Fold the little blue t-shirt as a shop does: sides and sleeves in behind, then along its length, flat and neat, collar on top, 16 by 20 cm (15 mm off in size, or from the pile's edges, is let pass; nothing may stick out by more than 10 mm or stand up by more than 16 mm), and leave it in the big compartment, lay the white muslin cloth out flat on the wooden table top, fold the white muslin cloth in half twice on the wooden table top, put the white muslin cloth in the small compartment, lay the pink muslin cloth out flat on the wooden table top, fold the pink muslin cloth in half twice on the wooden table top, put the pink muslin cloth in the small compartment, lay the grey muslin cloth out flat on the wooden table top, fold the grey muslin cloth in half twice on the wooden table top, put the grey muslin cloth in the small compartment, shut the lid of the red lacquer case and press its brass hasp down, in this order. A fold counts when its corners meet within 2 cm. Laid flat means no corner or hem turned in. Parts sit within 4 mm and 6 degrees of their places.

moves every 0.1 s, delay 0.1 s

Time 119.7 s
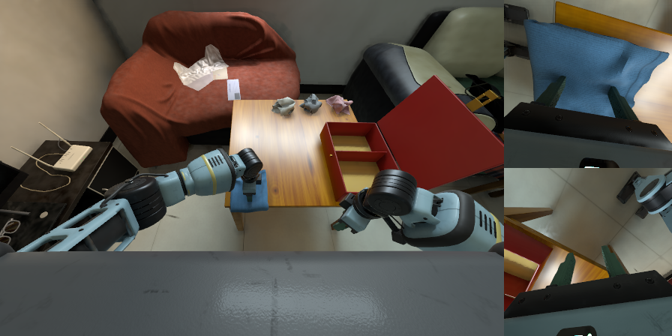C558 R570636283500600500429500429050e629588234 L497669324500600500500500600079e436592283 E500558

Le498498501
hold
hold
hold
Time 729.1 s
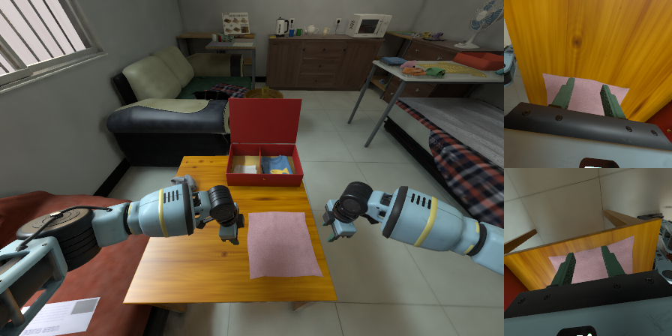C545 R570655316496600500500500400051e622576263 L486655316514599500500500600051e410583283 E500545

L500500500
hold
hold
R497503500 L504502500500500501500
R492506500 L508504501
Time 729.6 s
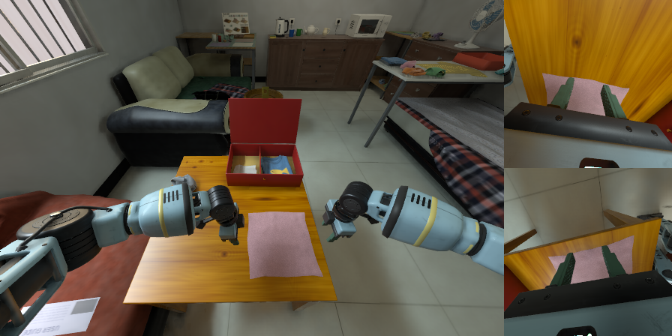C545 R569655316496600500500500400051e622577263 L486655316514599500500500600051e411583283 E500545

R487509501500499499500 L513508501500499502500
R485512502 L515511502500499503500
R484516501500499500500 L516514502500499503500
R485518501 L514516502500499503500
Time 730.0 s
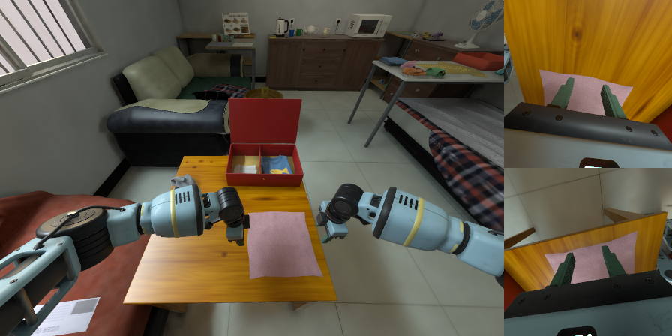C545 R564659317497600500501500400051e617581266 L492659316511599500499500600051e419586285 E500545

R488518501500499500500 L512517500500499502500
R490518501 L511517500500499502500
R492520500 L508518501
R494520500 L506519500
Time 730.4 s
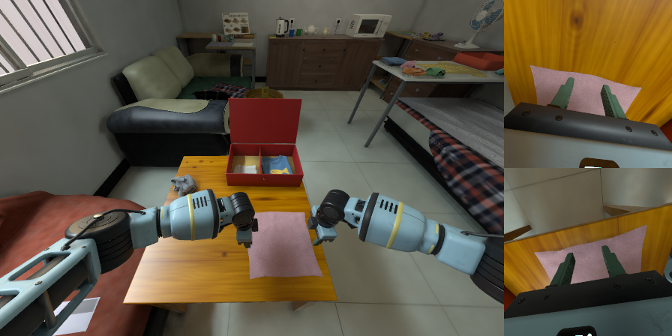C545 R558668317497600500503500400051e612585268 L497666317507600500497500600051e427589284 E500545

R496515500 L503516500
R498510500 L503511500
R499506500 L501505500
hold
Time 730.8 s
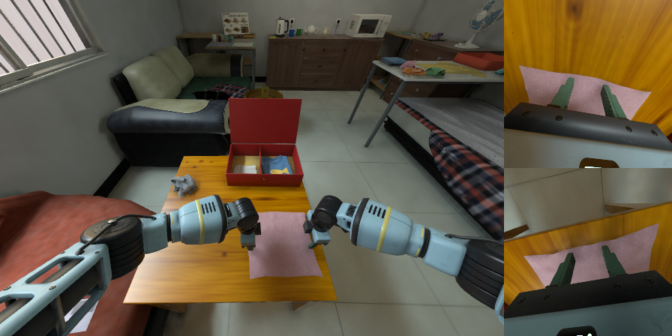C545 R557674317497600500503500400051e610588268 L498673317507600500497500600051e430592283 E500545

hold
hold
R501502501 L499502502
R501504502 L499505503
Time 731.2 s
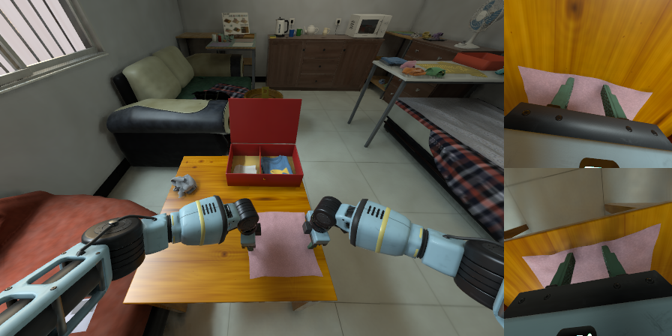C545 R557674317497600500503500400051e609588268 L498673317507600500497500600051e430592283 E500545

R500505501 L500505502
R500504500 L500503500
R500503500 L500503500
R500502500500500500497 L500503500
